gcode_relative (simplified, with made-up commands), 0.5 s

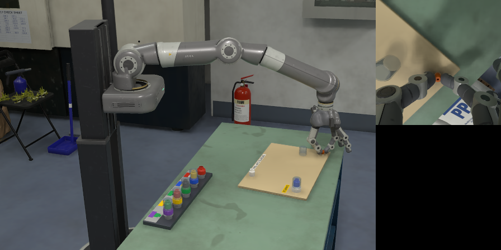R 829 19 854, 2 1 -100, 94 35 2, 6, tips 0 -17 175, 30 95 176, 0 13 177, -30 95 176. Base. Camera 561 -1900 1718, -14 92 -37, 99 13 -3

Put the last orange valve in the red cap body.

G91 G1 X-34.1 Y-18.0 Z57.1 A0.0 B0.0 C0.0 S0.0
